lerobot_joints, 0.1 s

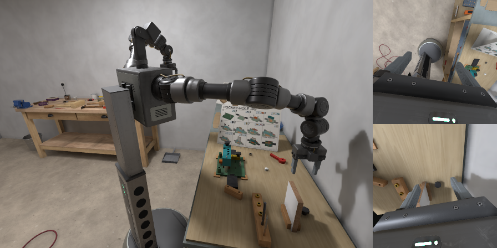R joints 99 69 -127 57 -67 18 -146, 429 -717 177, 0 1 -100, 73 -69 -1, 75. L joints 148 41 -112 134 -73 43 -144, 359 260 489, 1 0 -100, 57 -82 0, 110. Torso joints 893. Base. Camera -352 -974 691, 52 77 -37, 81 -58 -5
{"right_j1.pos": 98.9, "right_j2.pos": 68.8, "right_j3.pos": -126.7, "right_j4.pos": 56.8, "right_j5.pos": -67.5, "right_j6.pos": 18.3, "right_j7.pos": -146.1, "right_grip.pos": 68, "left_j1.pos": 148.3, "left_j2.pos": 40.7, "left_j3.pos": -111.8, "left_j4.pos": 134.0, "left_j5.pos": -72.5, "left_j6.pos": 43.0, "left_j7.pos": -143.8, "left_grip.pos": 100, "t1.pos": 893.1, "forward.pos": 0.0, "left.pos": 0.0, "turn_left.pos": 0.0}

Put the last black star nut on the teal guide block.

{"right_j1.pos": 93.1, "right_j2.pos": 68.5, "right_j3.pos": -127.6, "right_j4.pos": 45.5, "right_j5.pos": -64.6, "right_j6.pos": 24.3, "right_j7.pos": -145.9, "right_grip.pos": 68, "left_j1.pos": 148.3, "left_j2.pos": 40.7, "left_j3.pos": -111.9, "left_j4.pos": 133.8, "left_j5.pos": -72.6, "left_j6.pos": 43.0, "left_j7.pos": -144.0, "left_grip.pos": 100, "t1.pos": 893.0, "forward.pos": 0.0, "left.pos": 0.0, "turn_left.pos": 0.0}
